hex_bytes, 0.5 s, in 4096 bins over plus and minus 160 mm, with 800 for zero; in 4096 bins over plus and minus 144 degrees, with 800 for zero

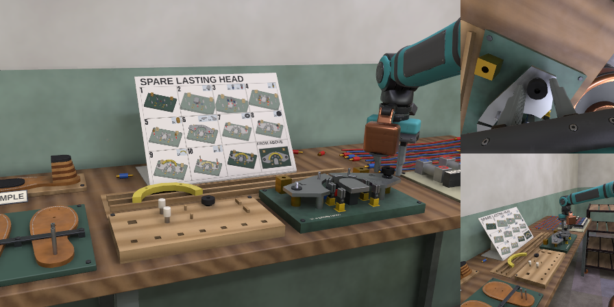R 378 321 1006, 0 100 0, 85 0 -52, 38. Base. Camera 379, 0 28 96, 100 -2 0

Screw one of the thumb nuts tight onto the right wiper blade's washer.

8087FE7F87FF7FF80DFFF800800800
